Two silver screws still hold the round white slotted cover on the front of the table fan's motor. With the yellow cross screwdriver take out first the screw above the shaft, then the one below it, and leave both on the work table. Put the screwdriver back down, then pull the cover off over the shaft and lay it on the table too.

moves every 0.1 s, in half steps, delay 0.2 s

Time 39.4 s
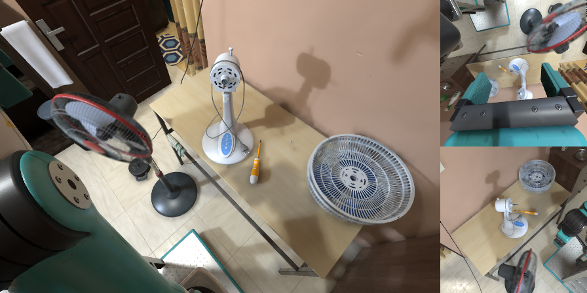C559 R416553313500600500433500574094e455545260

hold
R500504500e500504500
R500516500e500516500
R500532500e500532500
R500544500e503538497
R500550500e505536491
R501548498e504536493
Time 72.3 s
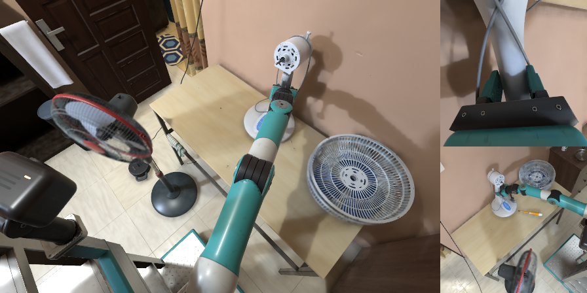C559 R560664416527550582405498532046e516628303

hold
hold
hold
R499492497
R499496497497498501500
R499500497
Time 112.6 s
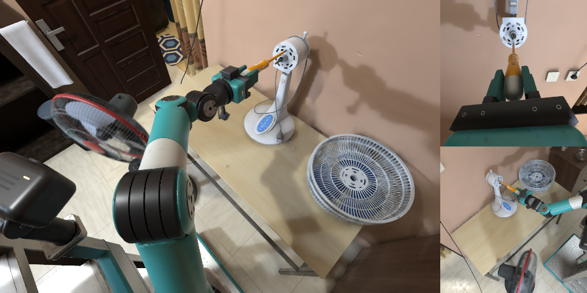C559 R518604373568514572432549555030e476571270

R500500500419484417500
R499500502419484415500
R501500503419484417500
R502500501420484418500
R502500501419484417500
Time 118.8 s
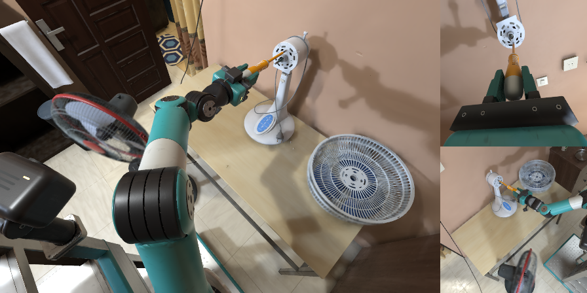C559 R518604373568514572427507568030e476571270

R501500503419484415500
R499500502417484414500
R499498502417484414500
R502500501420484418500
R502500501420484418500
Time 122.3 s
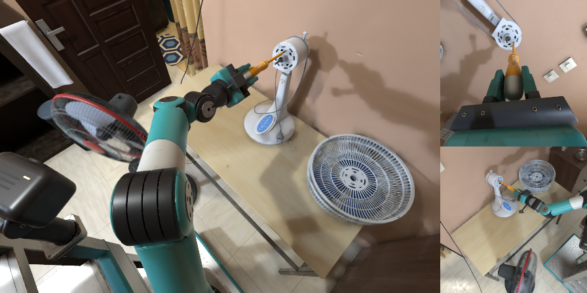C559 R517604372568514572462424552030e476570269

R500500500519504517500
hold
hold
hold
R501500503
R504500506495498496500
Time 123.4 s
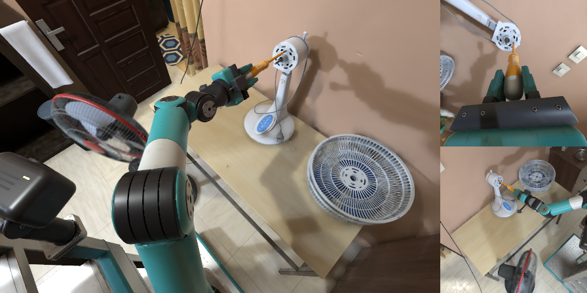C559 R518604373568514572449439561030e476571269

R502500501425486423500
R502500501423486423500
R502500501425486423500
R502500501425486423500
R502500501427486424500
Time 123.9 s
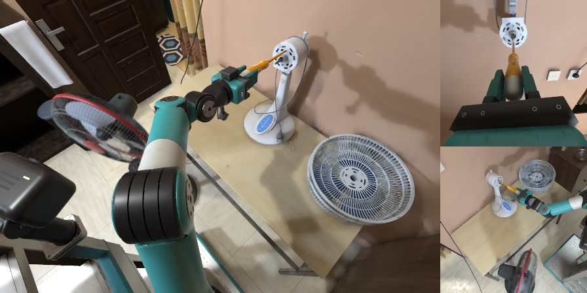C559 R518604373568514572431545557030e476571270

R502498501427486424500
R502498501425486423500
R502498501425486423500
R502500501425484423500
R502500501425484423500
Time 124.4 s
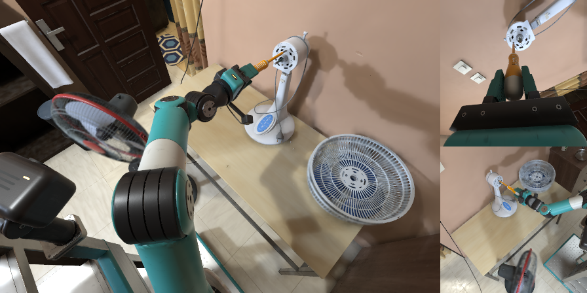C559 R518604373568514572477597503030e476571269

R502500501425486423500
R501500503427486424500
R502500501426484421500
R502500501427484424500
R501498503427486424500
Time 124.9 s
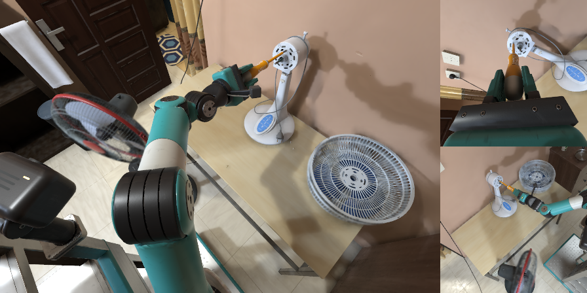C559 R518604373568514572548566442030e476571269

R501500503429486425500
R502500501433486430500
R502498501457492458500
R502498501484498484500
R502500501
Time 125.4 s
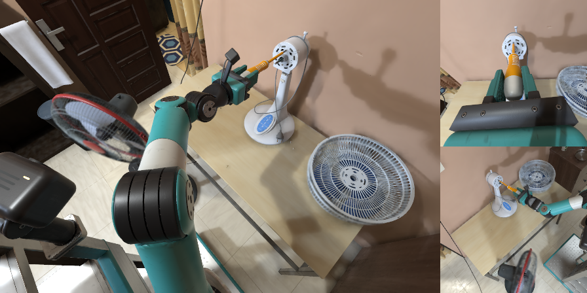C559 R518604373568514571573484433030e476571269

hold
hold
R497500497
R494498492506500506500
R499500489531506532500
R508506490559512561500
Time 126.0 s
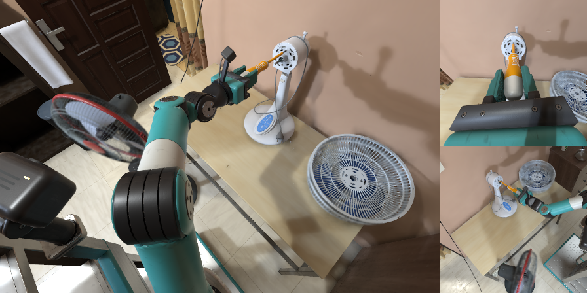C559 R517604372568514572573486433030e476570269

R510508491573514572500
R510506491572516573500
R508508490571516575500
R507508492574514574500
R506506494572514573500
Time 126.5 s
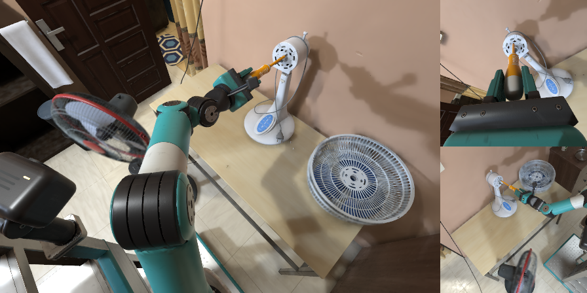C559 R519606369568514572544570444030e477569267

R506508494573516576500
R504506493572516573500
R504508495574514574500
R503506497573514576500
R503508499573516576500
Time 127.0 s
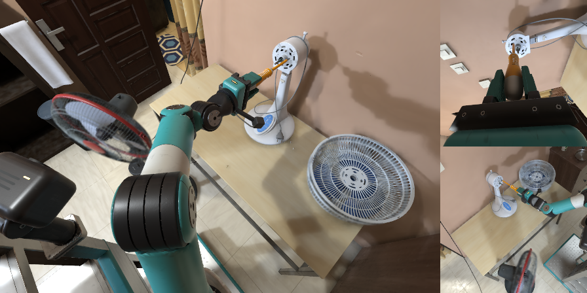C559 R521608367568514572475597505030e477569267

R501506498575516577500
R501508498574514574500
R501506498573514576500
R500508500573516576500
R498508499574516574500
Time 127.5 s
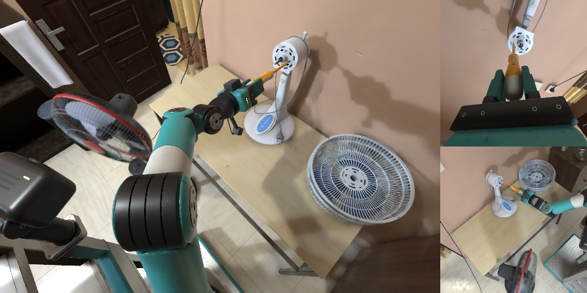C559 R521610367568514572428532562030e478569267

R497508503574516574500
R497506503573514576500
R495508502575514577500
R495508502574516574500
R494508506573516576500
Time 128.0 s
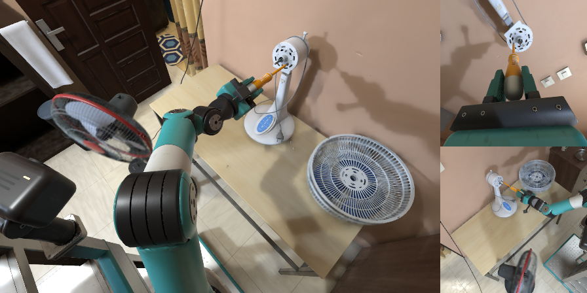C559 R521613367568514572450437560030e477570268

R494508506573516576500
R492510506574516574500
R491508508574516574500
R490508509575516577500
R489508509572514573500
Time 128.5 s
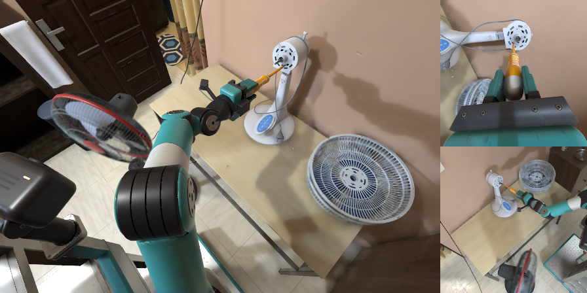C559 R519615369568515572520402501030e476572271

R488508511566514567500
R494504506543510542500
R497502501516504516500
R500500500503500503500
hold
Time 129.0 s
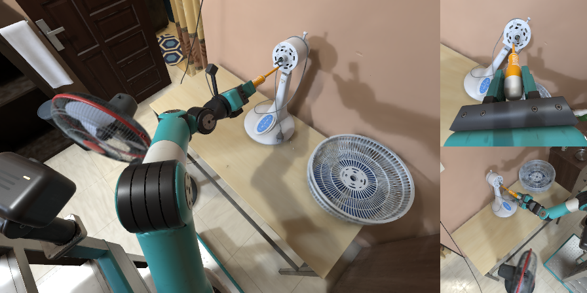C559 R517617371568515572559432457030e475573273

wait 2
R502500501
R503500503502500501500
R504500506
R506500506500500500500
R506498506
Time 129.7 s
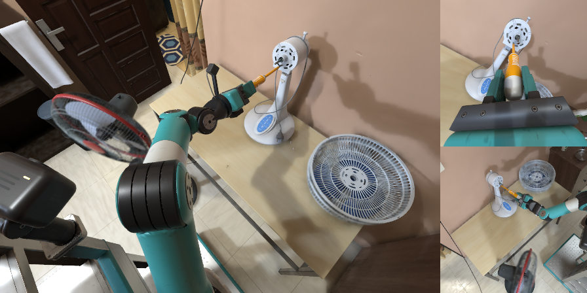C559 R517617372568515572560433457030e475573274

R508496509497500501500
R509492510497500503500
R513490513497500503500
R514486515497500503500
R516486516497500503500
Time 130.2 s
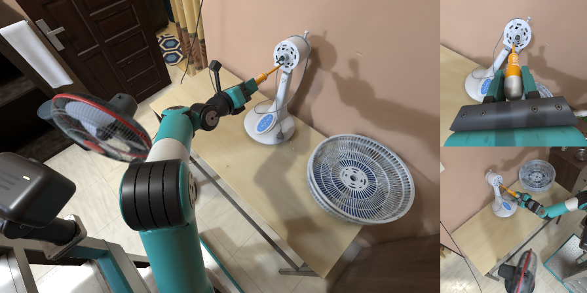C559 R519616374568517571561433458030e476573274

R514486515497498503500
R516486516497498503500
R516486516497500503500
R514486515497500503500
R516488514497500503500
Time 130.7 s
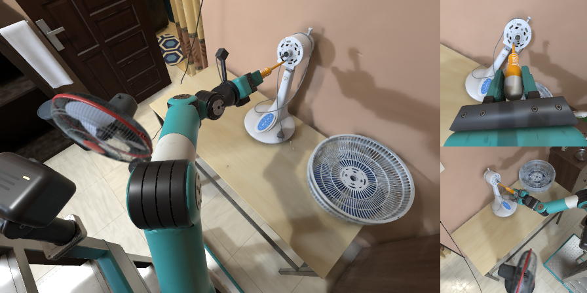C559 R523612378567523571564434461030e479574274

R514490513
R513492511499500502500
R509492511499500502500
R509496510
R508500507
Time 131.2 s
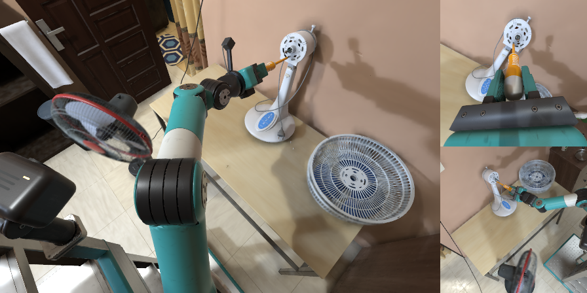C559 R526609381566528570566435463030e481575276

hold
R505502504
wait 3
R509502505
R510502508496498494500
R510504508469488466500
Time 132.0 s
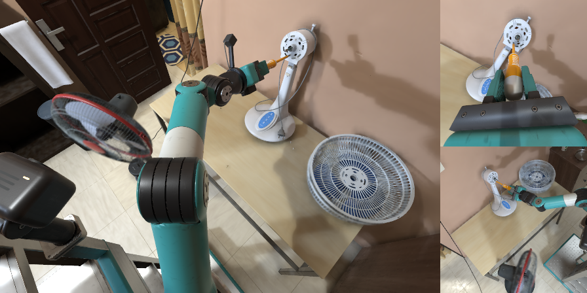C559 R526608382566528570567435464030e481575276

R510506508442476436500
R512506508427470422500
R513504506424468421500
R509504503426470421500
R506504502432472428500
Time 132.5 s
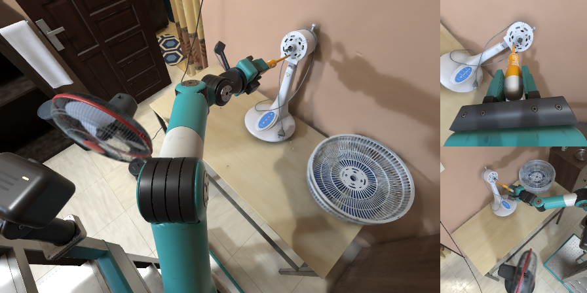C559 R526608382566528570530405510030e481575276

R504502501455484453500
R506502502483494481500
hold
hold
hold
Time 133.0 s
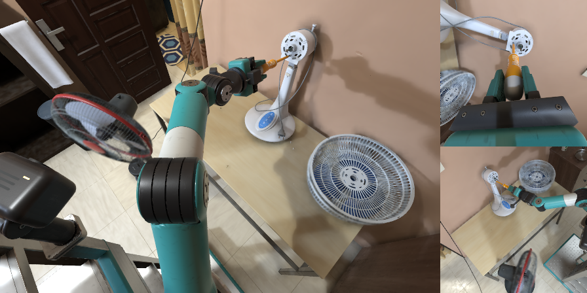C559 R526608382566528570485414549030e481575276

R500504500470488464500
R495508496437476430500
R490510492428472420500
R489512490426470420500
R489512490427472418500
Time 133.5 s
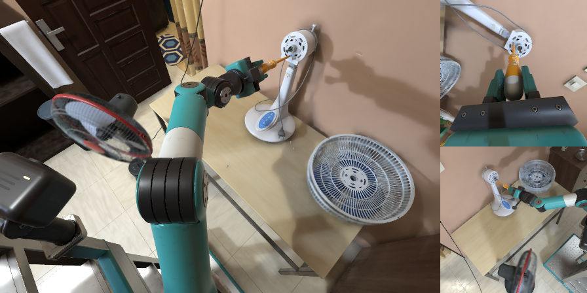C559 R525610381567526570447450569030e480575276

R489514488426474415500
R489512488425474417500
R487512487427476418500
R487512487427476418500
R489512488425478417500
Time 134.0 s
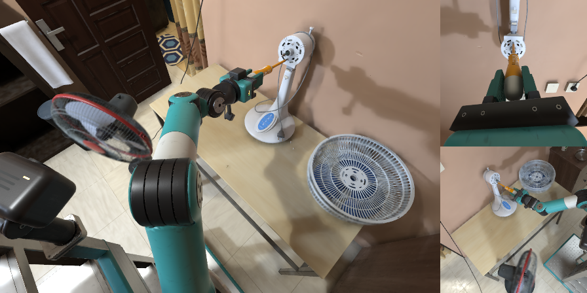C559 R522613377567522571428540557030e478574275

R489510490425480417500
R489510490425480417500
R492508491424482419500
R494506494423480416500
R497502497422482418500
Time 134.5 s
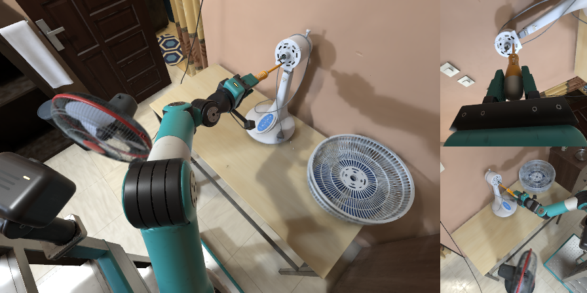C559 R519616374568517571483598493030e476574275

R498500499422482420500
R500498500422482420500
R502498501420480418500
R500498500424482421500
R500500500429482425500
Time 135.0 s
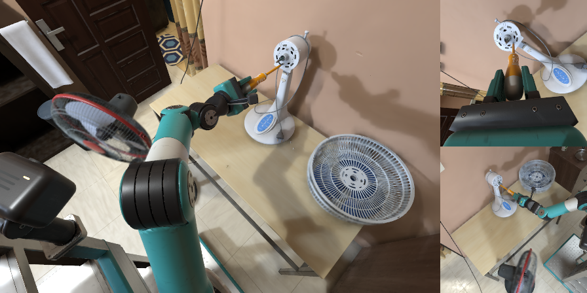C559 R518616373569516571554554435030e476574274

R495500496457490452500
R490502492492498487500
R492500493534506531500
R499500497566512565500
R501500498579516578500
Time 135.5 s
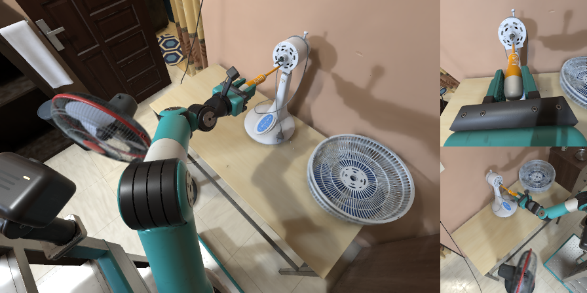C559 R517617372569515571571504430030e475574274

R500500500582518581500
R500500500581518583500
R500500500581518583500
R500500500582518581500
R500500500582518581500
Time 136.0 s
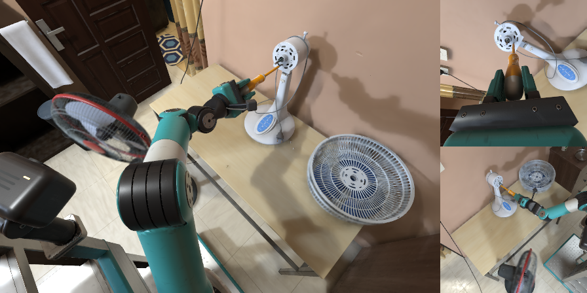C559 R517617372569515571523589460030e475574274

R500500500583518584500
R500500500581516583500
R498500499583516584500
R500500500581518583500
R499500502581518583500
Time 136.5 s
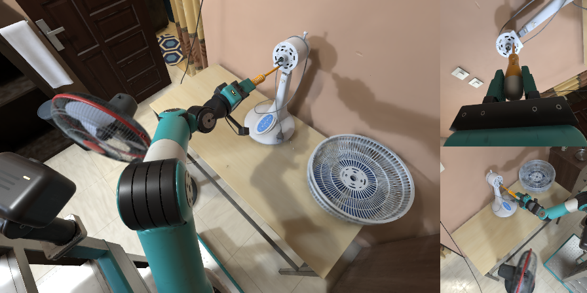C559 R517617372569515571448578534030e475574274

R499500502581518583500
R498498499584516582500
R498498499582516581500
R500498500580518580500
R500498500581518583500
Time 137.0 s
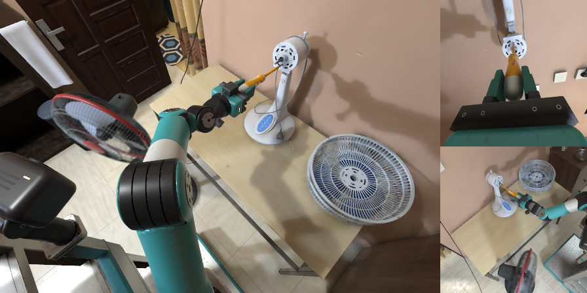C559 R516617372568514571432479570030e475574274

R500500500582516581500
R500500500582518581500
R500500500581518583500
R500498500583516584500
R503498499582516581500
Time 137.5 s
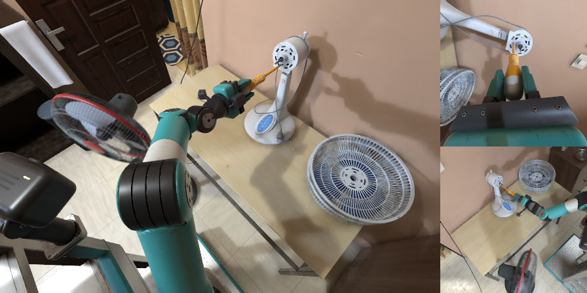C559 R516617372569515571493404527030e474574274

R500500500579518578500
R500500500565514565500
R500500500544510545500
R501498498523506525500
R500498500508502507500
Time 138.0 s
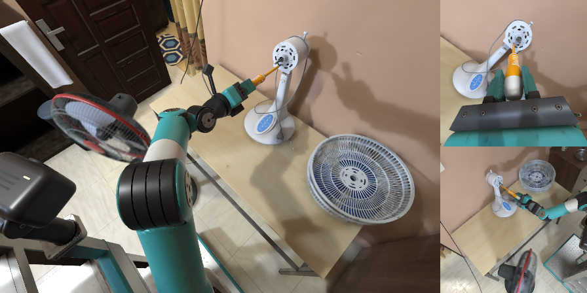C559 R517617372569515571556427461030e475574274

hold
R500500500500500500500
hold
hold
R500502500
R501504498
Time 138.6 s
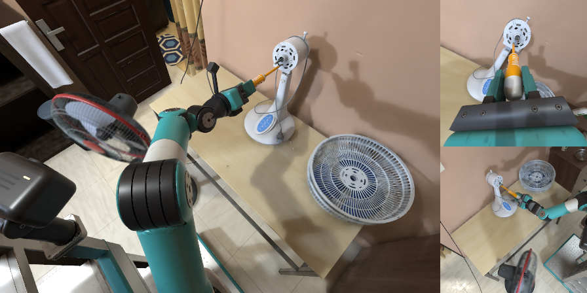C559 R517617372569515571560434455030e475574274

R504504501
R507500504496498494500
R504500506466492465500
R501500503435486435500
R500500500421484422500
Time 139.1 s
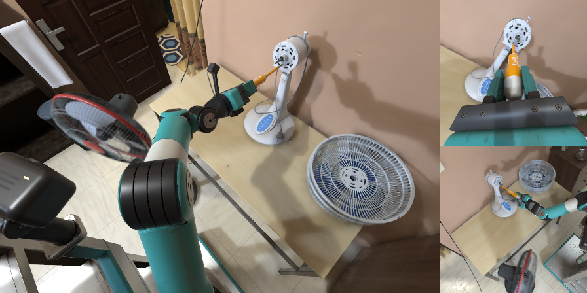C559 R517617373569515571553423465030e475574275

R502500501416482418500
R501500503418482419500
R501500503417482416500
R499500502417482416500
R502500501417482416500
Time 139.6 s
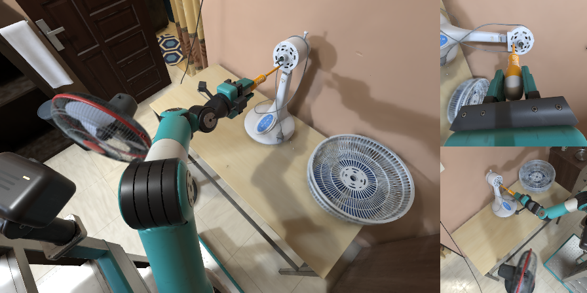C559 R517617373569515571472415544030e475574275

R502500501418482419500
R501500503417482416500
R499500502415482416500
R499500502417482416500
R500500500418482419500
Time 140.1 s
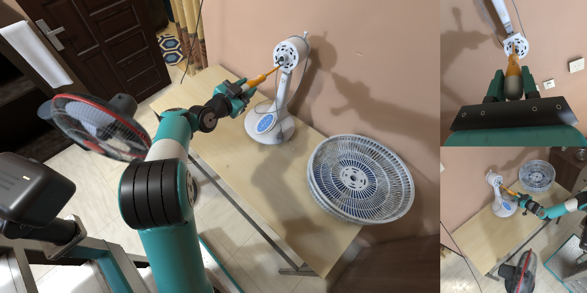C559 R517617373569515571428497570030e475574275

R501500503420482418500
R501500503417482416500
R501500503417482416500
R500500500419482417500
R500500500417482416500
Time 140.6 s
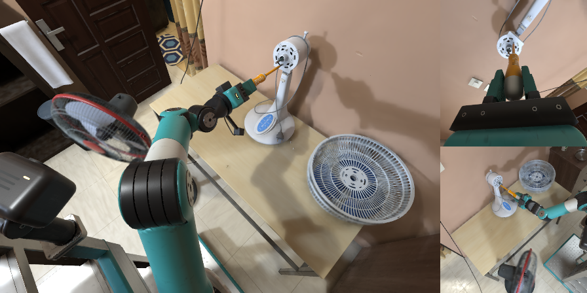C559 R517617373569515571457587523030e475574275

R499500502418482419500
R501500503420482418500
R501502503417482416500
R502500501419482417500
R502500501419482417500
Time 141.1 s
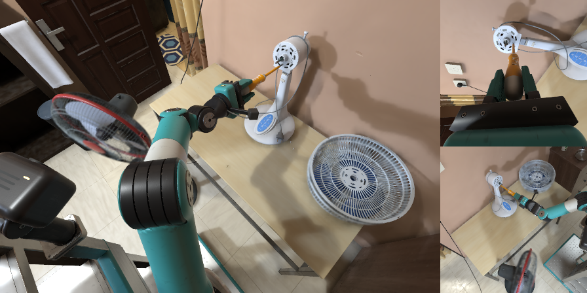C559 R517617373569515571534579450030e475574275

R502500501417482416500
R500500500415482416500
R500500500423484423500
R498500499452490454500
R497498497491496490500
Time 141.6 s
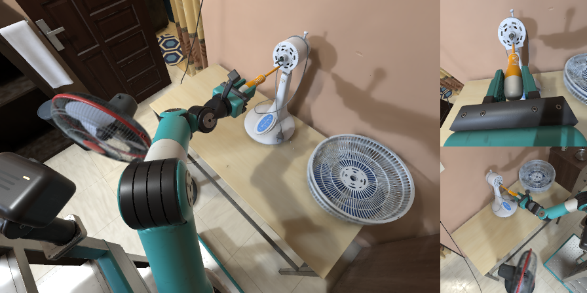C559 R517617372569515571572483433030e475574275

R497500497531506532500
R498500499565514565500
R499498502579518578500
R500498500583518584500
R500500500581516583500
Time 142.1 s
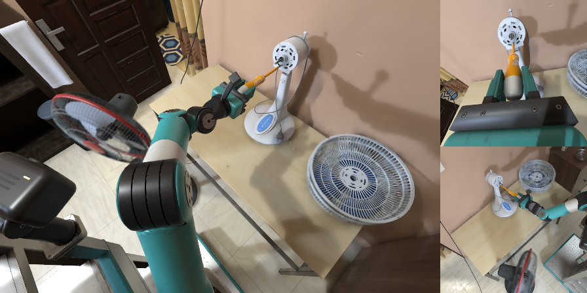C559 R517617372569515571565531431030e474574274

R500500500581518583500
R500498500582518581500
R498498499582518581500
R500500500583518584500
R499498502583518584500
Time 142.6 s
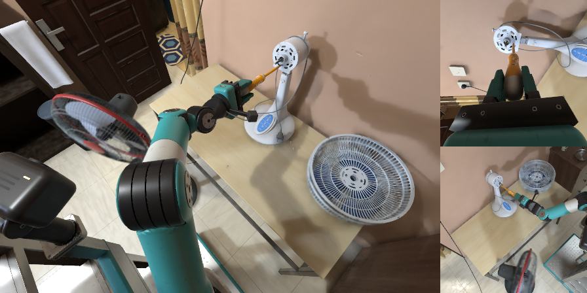C559 R516617372569515571500598480030e474574274

R500500500583516584500
R500500500583516584500
R500498500581518583500
R500498500580518580500
R501498498580518580500
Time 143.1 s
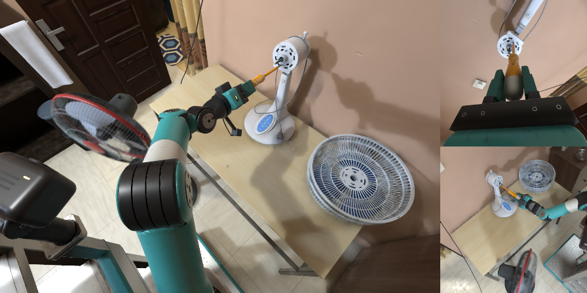C559 R516617372569515571434554552030e475574274

R501500498582516581500
R500500500583516584500
R500500500583518584500
R501498498583518584500
R500500500581518583500
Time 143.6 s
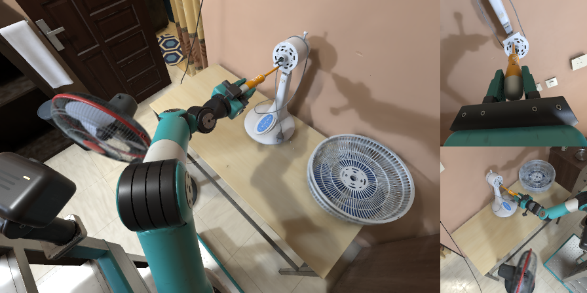C559 R517617372569515571444449565030e475574274

R502500501581518583500
R500500500582518581500
R501500498582518581500
R500502500582516581500
R500500500582516581500
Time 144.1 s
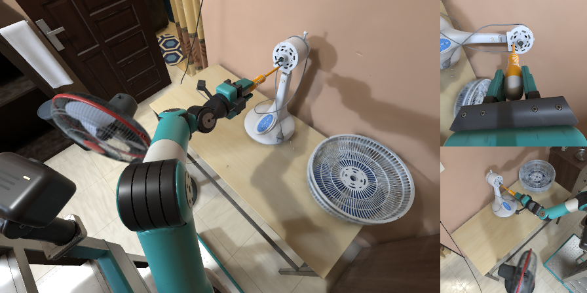C559 R517617372569515571525403497030e475574274

R500500500574516574500
R500498500545510547500
R500500500516504516500
hold
R498500499502500501500
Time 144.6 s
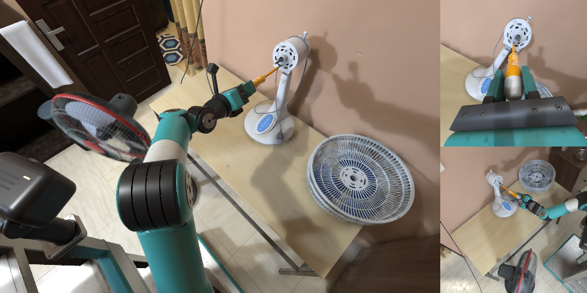C559 R517617372569515571560434456030e475574274

hold
hold
hold
R503500503
R506500506494500494500
R504500506466492465500
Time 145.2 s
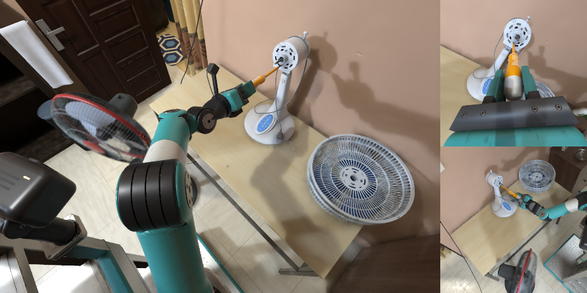C559 R517617372569515571561434455030e475574274

R503500503435486435500
R502500501420482420500
R500500500417482416500
R500500500417482416500
R501500503417482416500
